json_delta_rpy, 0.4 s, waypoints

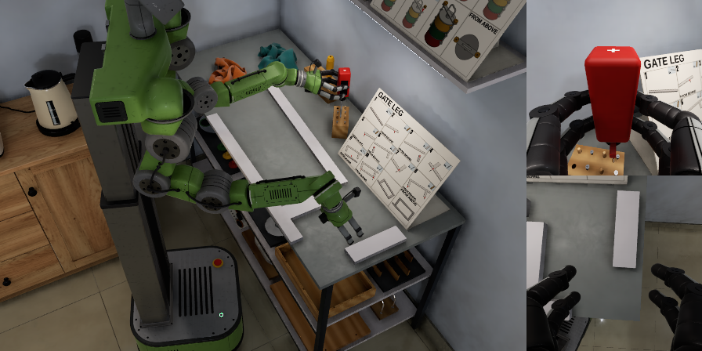R 554 -252 160, 34 16 -93, 43 -90 0, 89, tips 19 -53 147, 18 52 147, -18 53 147, -18 -53 146. L 671 325 237, 97 -10 -23, -10 -100 0, 34, tips 19 24 144, 18 -26 145, -18 -26 145, -18 24 145. Base. Camera 205 -1225 1463, 7 68 -73, 99 -11 -1

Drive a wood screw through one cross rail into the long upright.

{"right": {"position": {"x": -0.2, "y": -0.1, "z": 0.2}, "thumb": {"thumb_x": 0.0, "thumb_y": -0.2, "thumb_z": 0.0}, "index": {"index_x": 0.0, "index_y": 0.3, "index_z": 0.0}, "middle": {"middle_x": 0.0, "middle_y": 0.3, "middle_z": 0.0}, "ring": {"ring_x": 0.0, "ring_y": -0.1, "ring_z": 0.0}}, "left": {"position": {"x": -12.3, "y": -4.9, "z": -3.5}, "grip": 0.15, "thumb": {"thumb_x": 0.0, "thumb_y": -43.9, "thumb_z": -28.0}, "index": {"index_x": 0.0, "index_y": 59.5, "index_z": -47.9}, "middle": {"middle_x": 0.0, "middle_y": 59.8, "middle_z": -49.0}, "ring": {"ring_x": 0.0, "ring_y": -58.2, "ring_z": -47.5}}, "base": {"forward": 0.1, "left": 0.1, "turn_left": 0.0}}
